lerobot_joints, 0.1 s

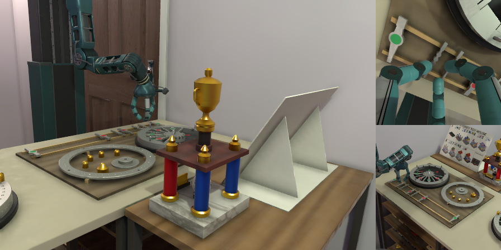R joints -6 -2 99 39 -90 101, 372 99 66, 0 0 -100, -5 -100 0, 24, tips 0 -20 153, 17 10 152, -18 10 152. Torso joints 786. Base. Camera 1260 -828 353, -56 79 -24, 81 59 5
{"j1.pos": -5.7, "j2.pos": -1.5, "j3.pos": 98.9, "j4.pos": 39.3, "j5.pos": -90.2, "j6.pos": 101.2, "grip.pos": 16, "thumb_x.pos": 0.0, "thumb_y.pos": -20.2, "thumb_z.pos": 152.5, "index_x.pos": 17.3, "index_y.pos": 10.0, "index_z.pos": 152.3, "middle_x.pos": -17.6, "middle_y.pos": 10.2, "middle_z.pos": 152.1, "t1.pos": 786.2, "forward.pos": 0.0, "left.pos": 0.0, "turn_left.pos": 0.0}

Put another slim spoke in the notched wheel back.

{"j1.pos": -6.2, "j2.pos": -1.9, "j3.pos": 95.1, "j4.pos": 39.6, "j5.pos": -86.9, "j6.pos": 98.7, "grip.pos": 16, "thumb_x.pos": 0.0, "thumb_y.pos": -20.0, "thumb_z.pos": 152.5, "index_x.pos": 17.3, "index_y.pos": 9.8, "index_z.pos": 152.4, "middle_x.pos": -17.7, "middle_y.pos": 10.3, "middle_z.pos": 152.0, "t1.pos": 786.2, "forward.pos": 0.0, "left.pos": 0.0, "turn_left.pos": 0.0}
